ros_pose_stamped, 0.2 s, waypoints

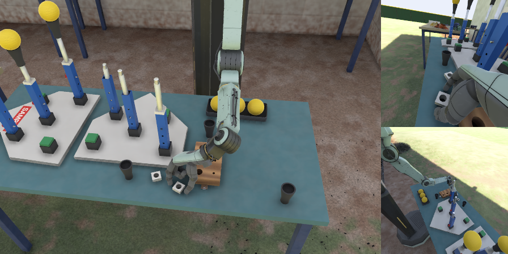R 613 -333 25, 33 -31 -89, -69 -73 0, 32, tips 19 21 148, 20 92 150, 8 52 90, -13 48 79. Base. Camera 1287 -387 991, -70 11 -71, 19 98 -3
pose: {position: {x: 0.6131, y: -0.3334, z: 0.0248}, orientation: {x: 0.903, y: -0.360, z: 0.216, w: 0.088}}
gripper: {position: 0.0320}
thumb: {thumb_x: 0.0195, thumb_y: 0.0211, thumb_z: 0.1483}
index: {index_x: 0.0200, index_y: 0.0922, index_z: 0.1498}
middle: {middle_x: 0.0075, middle_y: 0.0521, middle_z: 0.0897}
ring: {ring_x: -0.0133, ring_y: 0.0484, ring_z: 0.0795}
base: {forward: 0.0000, left: 0.0000, turn_left: 0.000}

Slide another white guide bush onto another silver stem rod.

pose: {position: {x: 0.6131, y: -0.3334, z: 0.0249}, orientation: {x: 0.904, y: -0.360, z: 0.216, w: 0.088}}
gripper: {position: 0.0261}
thumb: {thumb_x: 0.0195, thumb_y: 0.0261, thumb_z: 0.1483}
index: {index_x: 0.0200, index_y: 0.0882, index_z: 0.1498}
middle: {middle_x: 0.0074, middle_y: 0.0522, middle_z: 0.0891}
ring: {ring_x: -0.0133, ring_y: 0.0484, ring_z: 0.0796}
base: {forward: -0.0001, left: 0.0000, turn_left: 0.000}
